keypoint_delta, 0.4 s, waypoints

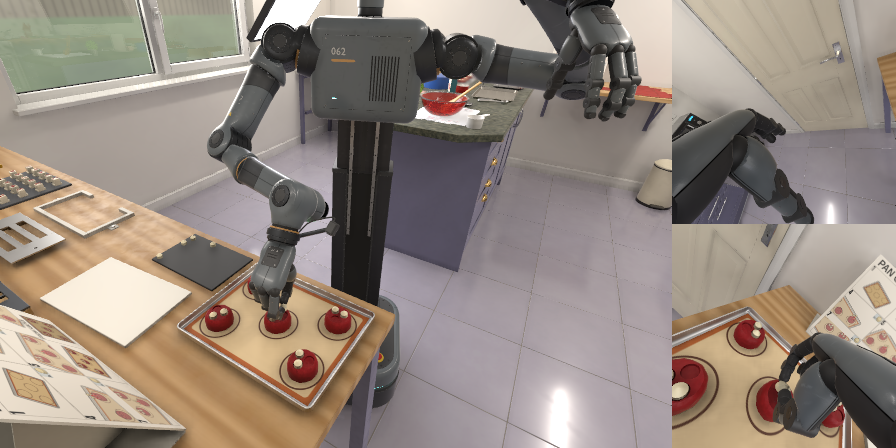R -102 522 507, 1 100 0, -38 0 -93, 2, tips 17 32 107, 25 56 109, 6 45 63, -14 43 56. L 387 127 593, -2 100 0, -11 0 99, 96, tips 17 13 122, 29 -106 123, 6 -107 125, -18 -107 121. Base. Camera 572, 1 53 85, 100 -2 0

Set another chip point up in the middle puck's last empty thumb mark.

R498519503499500497503500505t501506498i500495497m500500500r500499501 L500500500500500501498500501 B500500500
